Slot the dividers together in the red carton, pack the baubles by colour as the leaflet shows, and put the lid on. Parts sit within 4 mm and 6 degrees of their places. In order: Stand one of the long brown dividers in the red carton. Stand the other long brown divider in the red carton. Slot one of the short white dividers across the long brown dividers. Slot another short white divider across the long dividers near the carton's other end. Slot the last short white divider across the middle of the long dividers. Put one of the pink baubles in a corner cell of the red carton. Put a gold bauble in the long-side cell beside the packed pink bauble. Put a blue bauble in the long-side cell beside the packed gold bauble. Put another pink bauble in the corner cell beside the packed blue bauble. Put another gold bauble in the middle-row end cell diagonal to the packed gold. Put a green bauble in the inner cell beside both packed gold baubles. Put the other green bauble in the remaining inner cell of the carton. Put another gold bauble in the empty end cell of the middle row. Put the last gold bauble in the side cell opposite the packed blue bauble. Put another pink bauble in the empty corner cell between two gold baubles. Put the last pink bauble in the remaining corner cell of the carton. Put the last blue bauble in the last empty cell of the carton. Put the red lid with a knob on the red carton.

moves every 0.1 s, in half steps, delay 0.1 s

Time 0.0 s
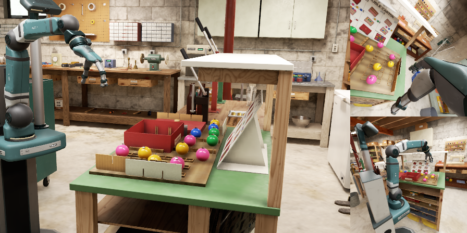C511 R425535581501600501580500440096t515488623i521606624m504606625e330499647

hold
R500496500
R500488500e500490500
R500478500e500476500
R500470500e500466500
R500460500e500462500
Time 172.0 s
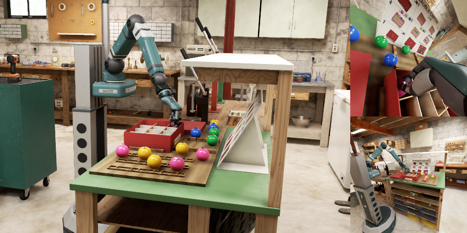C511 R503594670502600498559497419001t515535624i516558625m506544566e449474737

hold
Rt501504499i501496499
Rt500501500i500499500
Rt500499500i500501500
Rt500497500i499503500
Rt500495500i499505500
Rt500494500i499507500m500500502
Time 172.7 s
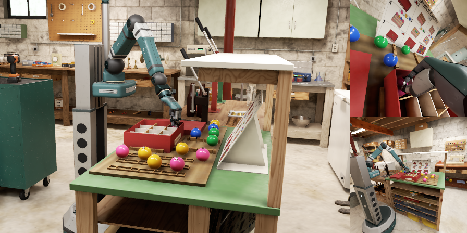C511 R503594670502600498559497419004t514533624i516560625m506544566e449474737

Ri500505500m500501504
Rt501498500i500503500
R500496500m500501504
R501482502m500500502
R505466504500498500500m500500502
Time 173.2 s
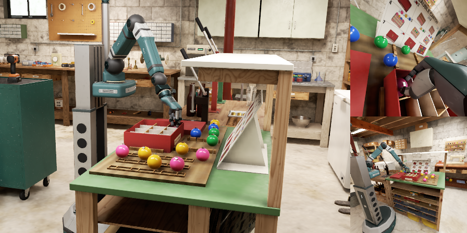C511 R503593670502600498559497419012t515528624i515566625m506545571e448473738

R522454522500494500500m500500502
R543450542500488500500
R560460558500484500500
R570474568500482500500m500499501
R577486571500480500500
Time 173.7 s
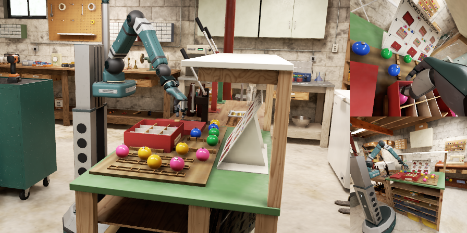C511 R513582680502600498567497426012t515528624i515566625m506544573e449467747

R579492574500480500500m500499501
R578498577500480500500
R578502577500480500500
R580504576500480500500
R580508576502482499500
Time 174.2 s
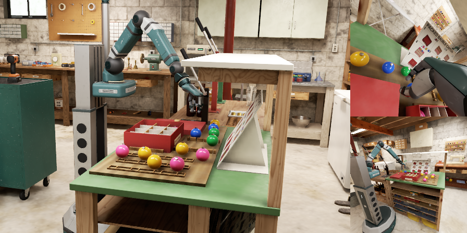C511 R533581700502600498580497440012t515528624i515566625m506543574e457468754

R578512577502482499500
R575518576499482498500
R570530570499482498500
R563538563500484500500
R544540543500490500500
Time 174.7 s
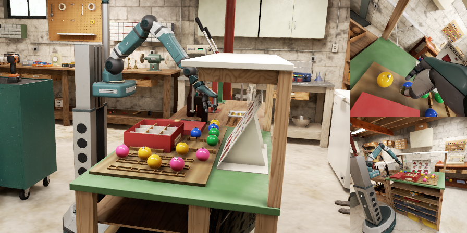C511 R553587719503600498589497455012t515528624i515566625m506543574e469475759

R523538523
R508522509
hold
R499500503
R499500503500500500500
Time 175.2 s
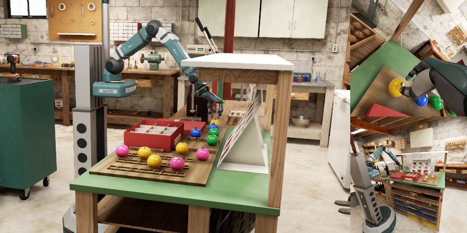C511 R558593724503600499591497458012t515528624i515566625m506543574e472479759

hold
hold
R498508497497500495500t500505500i500495500
R495516496494500490500
R496514498497500490500i500495500
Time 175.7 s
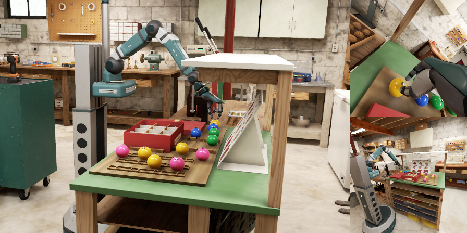C511 R557595723507600497590493458007t515531624i515563625m506543574e472479759

R497508499t500504500i501495500
R500506500500500500500t500504500i501495500
Rt500504500i501495500
Rt500502499i500497499
Rt500505498i500495498m500500498
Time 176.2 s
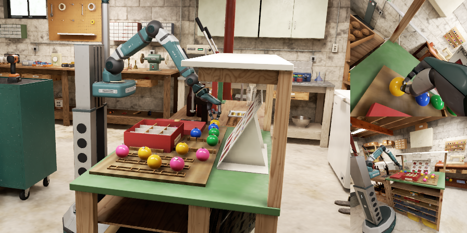C511 R557595723508600496590491458003t515533625i516559626m506543574e473480759

Rm500500497
hold
Rm500500497
hold
Rm500500497
hold
Rm500500497
hold
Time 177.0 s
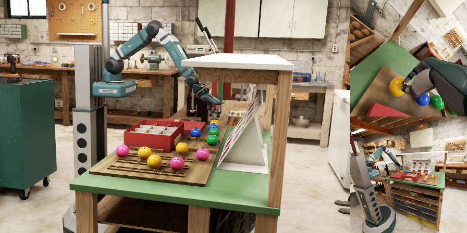C511 R557595723508600496590491458002t515534624i516558625m507544567e473480759

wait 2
R500502500
hold
R499498498
R495482496
R491466489500502500500
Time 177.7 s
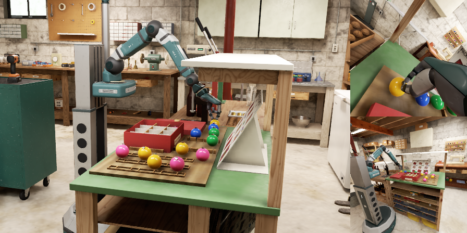C511 R557595723508600496590491458000t515536623i516556625m507544567e472479759

R475452470498506501500t500501500
R457448451497508502500
R459460450497508502500t500501501i500499501m500500508
R476484472499504503500
Rt500502501
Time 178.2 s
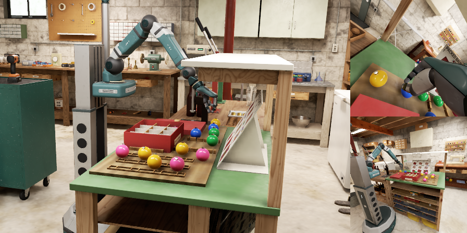C511 R549584714507600494588491453000t515538624i516554625m507543571e464472758

Rt500503500i501496500
Rt500504500
R500500500t500501500i500499500
Rt500506498i500495498m500500497
Rt500505499
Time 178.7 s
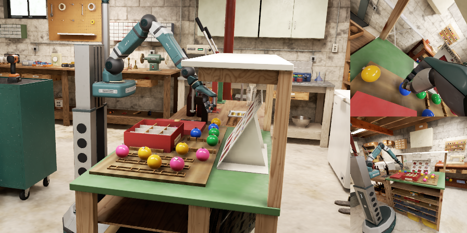C511 R549584714506600494588492453000t515540625i517553626m507543575e464472757

Rt500503499i500497499
Rt500496500i499504500m500499500
Rt500490500i499511500m500500502
Rt500488500i499513500
Rt500490500
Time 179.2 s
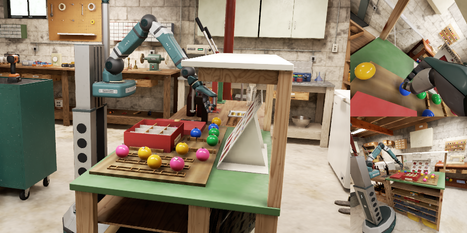C511 R549584714506600494588492453000t515535624i516558625m507543573e464472757

hold
hold
hold
hold
hold
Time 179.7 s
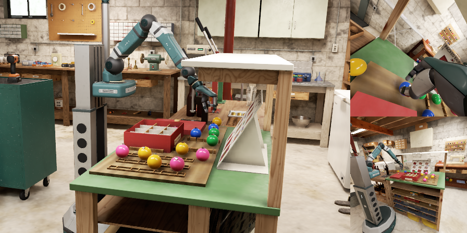C511 R549584714506600494588492453012t515528624i515566625m507544574e464472757

hold
hold
hold
hold
hold
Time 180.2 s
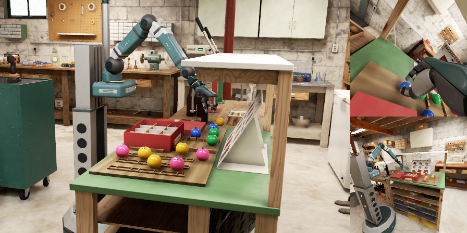C511 R549584714506600494588492453012t515528624i515566625m507544574e464472757

hold
hold
hold
hold
hold
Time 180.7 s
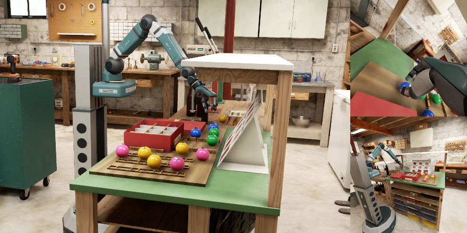C511 R549584714506600494588492453012t515528624i515566625m507544574e464472757

hold
hold
hold
hold
hold
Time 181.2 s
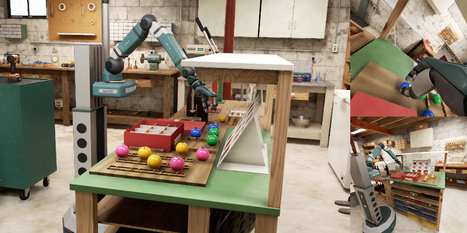C511 R549584714506600494588492453012t515528624i515566625m507544574e464472757

hold
hold
R494494506498496504500
R488490512496490509500
R482484517496484516500
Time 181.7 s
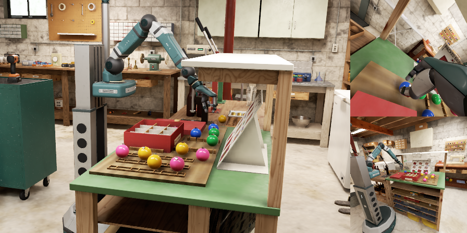C511 R548583714505600493589493455012t515528624i515566625m507544574e463471758

R478478522494478522500
R475476524493474523500
R473476525493474523500
R473476525495474524500
R473476525495472524500
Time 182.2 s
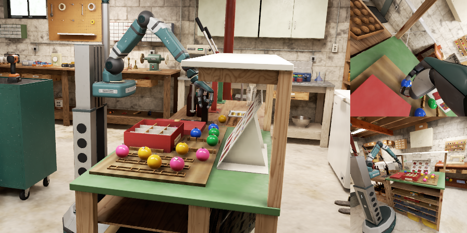C511 R541577720487598486597509476012t515528624i515566625m507544574e459465763

R473476525495472524500
R473478525497472523500
R473476525496470521500
R473478525498470520500
R473478525499472522500
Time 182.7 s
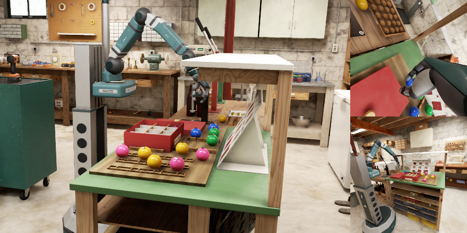C511 R532570727472593475595530505012t515528624i515566625m507544574e455461767

R473478525501470521500
R473476525500470519500
R473476525500470519500
R473478525502470520500
R472478524502470520500
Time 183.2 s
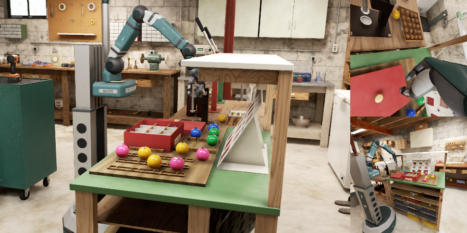C511 R525564733465587466584545529012t515528624i515566625m507544574e451458770

R472478524501470518500
R474480522502470515500
R480484517503478512500
R487490513503486510500
R494494506501492506500
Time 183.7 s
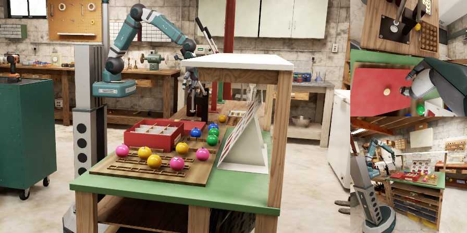C511 R518559738462583458567555549012t515528624i515566625m507544574e448456773

hold
R500500500
hold
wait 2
B500500497
B499500491
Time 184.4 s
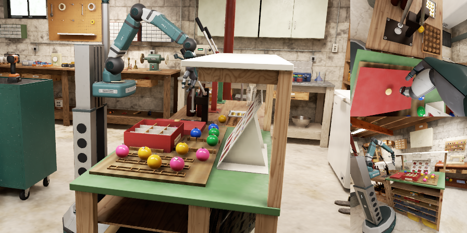C511 R517559739462582458565556550012t515528624i515566625m507544574e449456772

B498500483
B498500476
R499500498 B497500470
B496500464
B496500458
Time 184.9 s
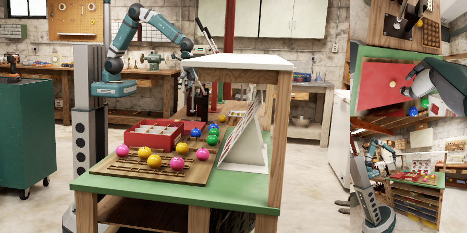C511 R510559727458582462570556544012t515528624i515566625m507544574e445456768

B496500453
B495500447
R499500498 B494500442
B493500437
B493500433
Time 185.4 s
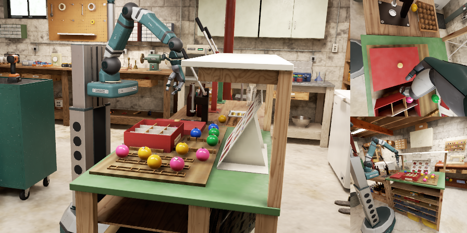C511 R492559706451582471578556528012t515528624i515566625m507544574e437456759

B493500429
B493501426
B492501423
B492501420
B492501419
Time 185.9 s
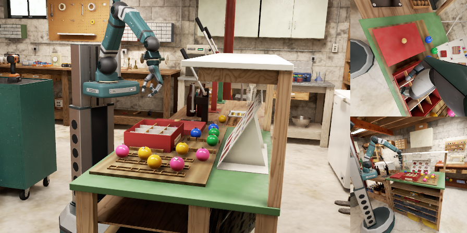C511 R460559684445582486582556505012t515528624i515566625m507544574e422456750

B492501417
B492501416
B492501416
B491501417
B491501417
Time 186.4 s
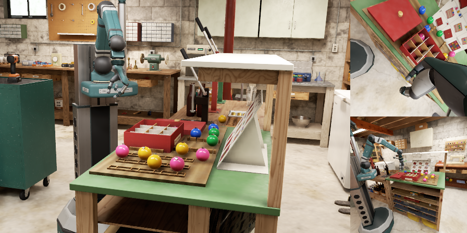C511 R419559671443582505580557479012t515528624i515566625m507544574e404456746

B492501419
B493501421
B493501423
B492501426
B493501430
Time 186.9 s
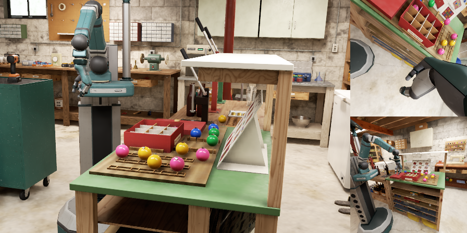C511 R378559671447582521570556456012t515528624i515566625m507544574e387456747

B494501434
B494501438
B494501443
B495500448
B496500453
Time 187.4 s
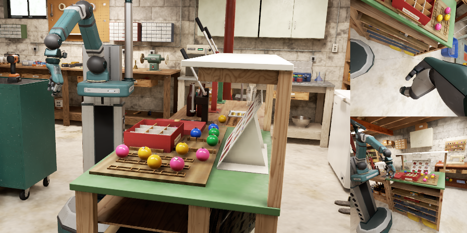C511 R348559680453582533558556441012t515528624i515566625m507544574e374456752

B496500458
B496500464
B497500471
R502500499 B498500477
B499500484
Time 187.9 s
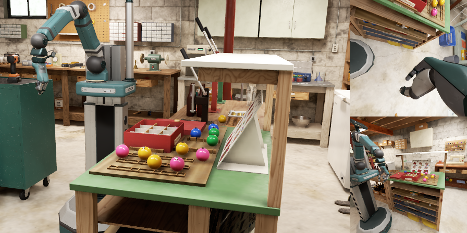C511 R333559687458582539550556434012t515528624i515566625m507544574e367456755

R502500499 B499500490
B499500496
B493500500
B484500501
B474500501
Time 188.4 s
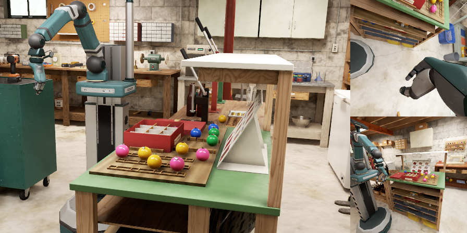C511 R331559691459582540549557433012t515528624i515566625m507544574e367457759

B464500502
B456500503
B448500502
B442500502
B438500501
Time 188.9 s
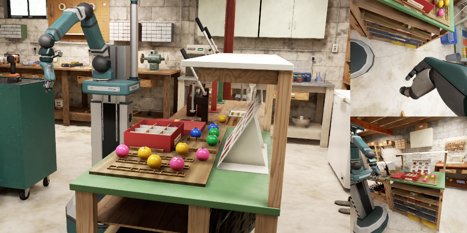C511 R337559716459582539549556433012t515528624i515566625m507544574e373457784

B435500501
B433500501
B433500501
B434500501
B437500500
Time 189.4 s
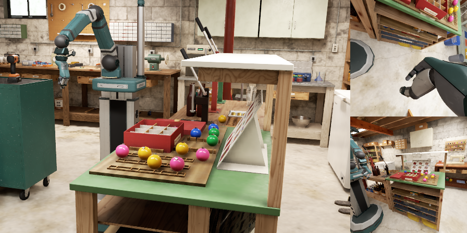C511 R345559751458582539549556433012t515528624i515566625m507544574e381456819

B442500500
B449500500
B456500501
B464500500
B474500500
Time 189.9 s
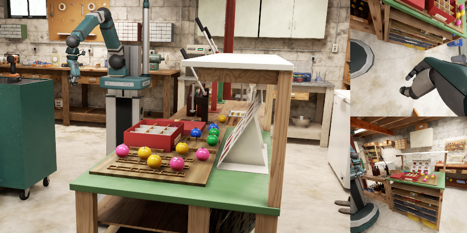C511 R351558778458582539549556433012t515528624i515566625m507544574e386456845

B484500500
hold
hold
hold
hold
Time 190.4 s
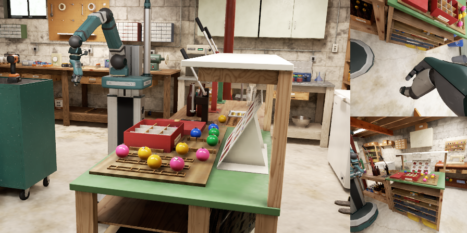C511 R352559781458582539549556434012t515528624i515566625m507544574e387456849

hold
hold
hold
Rt500499500i500502500m500500501
Rt500490502i500512502m499501512
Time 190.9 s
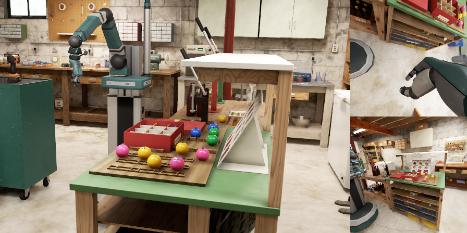C511 R352559781458582539549556434012t515528624i516566625m507544574e387456849

Rt500476502i500526502m498510532
Rt500466500i504533500m497539547
Rt500469497i504526497m497559538
Ri505516496m500545520
Rm501527503
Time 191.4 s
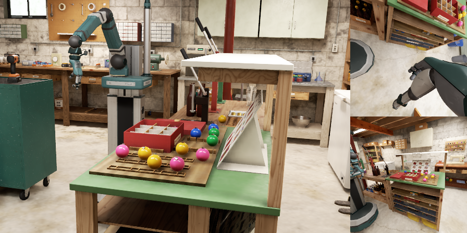C511 R352559781458582539549556434092t515491624i519602625m503594626e387456849

Rm501512500
hold
Rm500505500
hold
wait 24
R519500500498498501500t500511501i500490502m500493500
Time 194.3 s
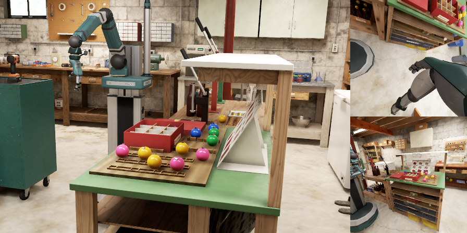C511 R352559781458582539549556434096t515488623i521606624m504606626e387456849

R543500498494494501500t500516502i500483502m500488500
R571500498492490502500t500515501i500484501
R591500497489488502500t500509500i500495500m500489500
R603502497487488501500t500503500i500497500m500496500
R608502499487486501500t500502500m500495500
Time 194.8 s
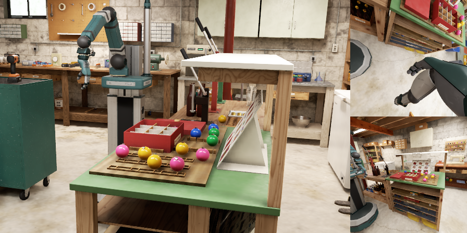C511 R368559780454584530553552434071t515505625i521590625m504592626e395453855

R608500499486484499500i500499500m500500499
R609500500486484499500t500505500i500498500m500499500
R610502502486484496500t500501500i500499500m500497500
R612502505486484496500t500502500i500498500m500498500
R613502507485482495500t500498500i501500500m500497500
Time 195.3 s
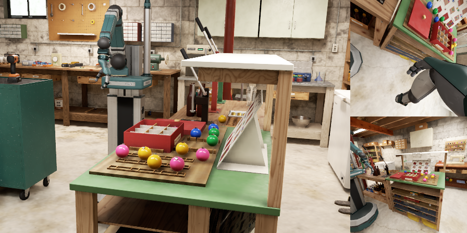C511 R397559780452587511563543436065t515508625i521587626m504589625e403450863

R612502513485482495500
R611502518487482494500
R611504523488484491500
R611504527488484491500i499500500
R611504530489482490500
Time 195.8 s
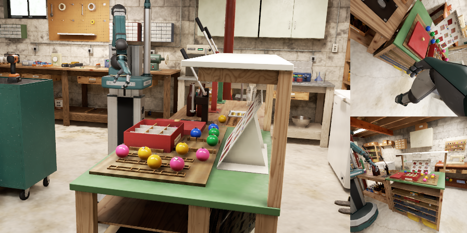C511 R425560784456590492576532443066t515506625i522587626m504587625e407448869

R609504535489482490500
R606504542488482488500
R603504548490480487500
R602504554493480488500
R599506558493480488500
